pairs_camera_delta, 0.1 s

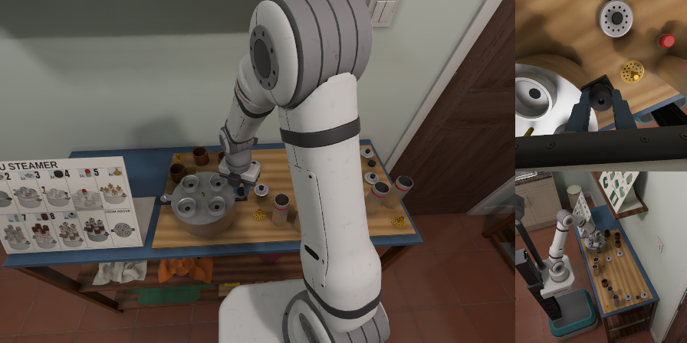R -52 61 768, 0 64 77, 93 27 -23, 26. Base. Camera 753, 0 -64 -77

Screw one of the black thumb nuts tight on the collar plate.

position x=+0 y=+0 z=+0 rotation rx=+0.0 ry=+19.3 rz=+23.0 grip=-12 | base forward=+0 left=+0 turn_left=+0.0
